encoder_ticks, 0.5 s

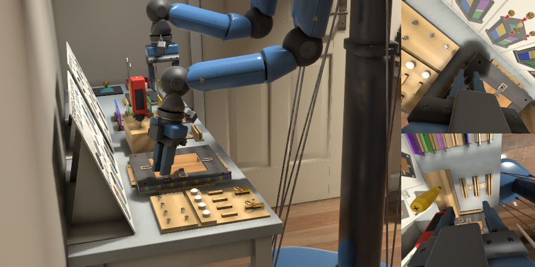R joints -11 8 100 0 -108 92, 475 -139 185, -1 0 -100, -99 -16 1, 64. L joints 0 4 81 -5 -72 36, 508 236 60, 23 8 -97, 58 -81 7, 20. Torso joints 815. Base. Camera 525 1508 585, -9 -94 -33, -99 11 -5
1923,2143,3181,2049,816,3095,64,2054,2097,2968,1996,1229,2461,20,815,0,0,2048

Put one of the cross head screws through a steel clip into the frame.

1924,2143,3182,2049,816,3095,64,2202,2109,2929,2071,1331,1971,20,816,0,0,2048
